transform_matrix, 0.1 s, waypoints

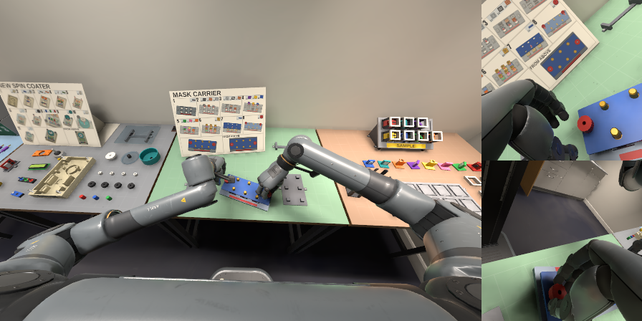R 422 -100 48, 0 0 -100, -51 86 0, 18, tips 17 30 123, 25 65 125, 6 63 124, -14 43 56. L 471 95 77, 0 -1 -100, -100 9 0, 35, tips 17 -21 123, 26 -73 125, 6 -72 124, -13 -40 66. Base. Camera 126 2 619, 62 2 -78, 3 -100 0
right matrix: -0.857 -0.515 0.003 0.422 -0.515 0.857 0.001 -0.100 -0.003 -0.001 -1.000 0.048; gripper: 0.018; thumb: 0.017 0.030 0.123; index: 0.025 0.065 0.125; middle: 0.006 0.063 0.124; ring: -0.014 0.043 0.056
left matrix: -0.087 -0.996 -0.005 0.471 -0.996 0.087 -0.007 0.095 0.007 0.004 -1.000 0.077; gripper: 0.035; thumb: 0.017 -0.021 0.123; index: 0.026 -0.073 0.125; middle: 0.006 -0.072 0.124; ring: -0.013 -0.040 0.066
base: 0.000 0.000 0.000

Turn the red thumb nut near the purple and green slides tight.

right matrix: -0.858 -0.514 -0.006 0.422 -0.514 0.858 0.001 -0.100 0.005 0.004 -1.000 0.048; gripper: 0.003; thumb: 0.018 0.039 0.121; index: 0.025 0.061 0.124; middle: 0.006 0.058 0.123; ring: -0.013 0.043 0.056
left matrix: 0.000 -1.000 -0.005 0.475 -1.000 0.000 0.002 0.081 -0.002 0.005 -1.000 0.075; gripper: 0.037; thumb: 0.017 -0.020 0.124; index: 0.026 -0.074 0.125; middle: 0.006 -0.073 0.124; ring: -0.013 -0.040 0.067
